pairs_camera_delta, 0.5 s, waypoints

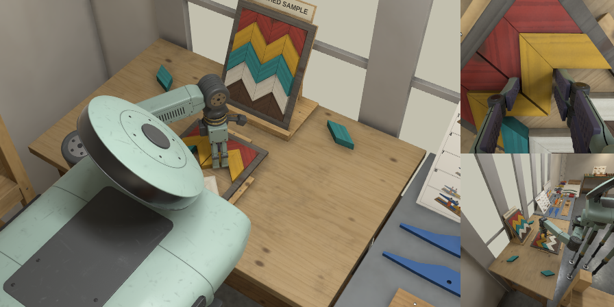R -34 3 1732, 4 67 74, 18 73 -66, 49. Base. Camera 2177, -3 -67 -74

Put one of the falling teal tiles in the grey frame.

position x=-53 y=-27 z=-15 rotation rx=-0.6 ry=-6.7 rz=-7.5 grip=+6 | base forward=+0 left=+0 turn_left=+0.0
